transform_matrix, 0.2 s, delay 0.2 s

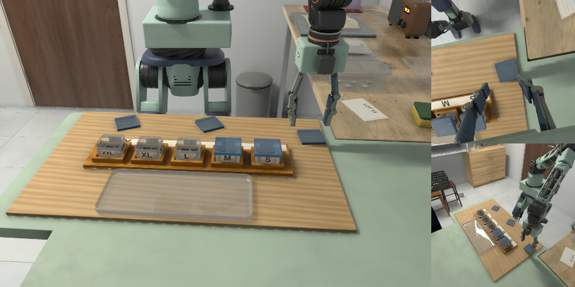R 450 343 80, 0 0 -100, -1 100 0, 70. Base. Camera 1174 122 492, -83 0 -56, 0 100 0
matrix: -1.000 -0.011 -0.001 0.450 -0.011 1.000 0.004 0.343 0.001 0.004 -1.000 0.080; gripper: 0.070
base: 0.000 0.000 0.000

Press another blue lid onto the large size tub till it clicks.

matrix: -1.000 -0.020 -0.001 0.435 -0.020 1.000 0.004 0.360 0.001 0.004 -1.000 0.055
